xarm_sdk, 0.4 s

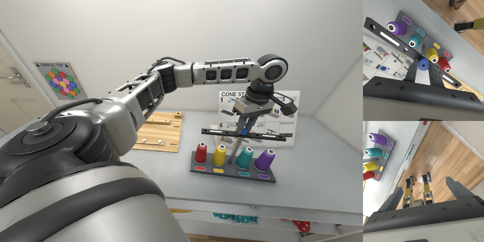R 374 -152 364, 0 0 -100, 0 -100 0, 110. L 481 168 231, 0 0 -100, -92 40 0, 28. Base. Head 49 38. Camera 96 66 525, 51 60 -62, 76 -65 0
right.set_servo_cartesian([374.0, -151.6, 363.8, -180.0, 0.1, 0.0])
right.set_gripper_position(850)
left.set_servo_cartesian([481.3, 168.3, 231.1, -179.8, 0.0, -113.5])
left.set_gripper_position(219)
base.move(0.0, 0.0, 0.0)
head.move(49.4, 38.0)

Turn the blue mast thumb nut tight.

right.set_servo_cartesian([373.9, -152.0, 364.0, -179.9, 0.0, 0.0])
left.set_servo_cartesian([481.1, 167.2, 230.1, -179.8, 0.1, -165.2])
left.set_gripper_position(0)
